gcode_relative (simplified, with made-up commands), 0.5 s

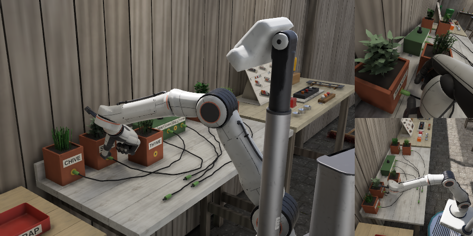R 755 202 914, 41 15 -90, 35 -94 0, 24, tips 24 35 155, 24 98 156, 9 62 102, -14 57 88, -31 56 80. Base. Camera -609 769 1573, 80 -51 -33, -54 -84 0

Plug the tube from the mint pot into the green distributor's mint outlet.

G91 G1 X-69.0 Y-12.7 Z17.9 A0.6 B-0.3 C18.8 S23.1
M100 (middle) -0.5 0.0 1.4
M100 (ring) 0.1 0.3 5.2
M100 (little) -0.3 -0.5 3.5
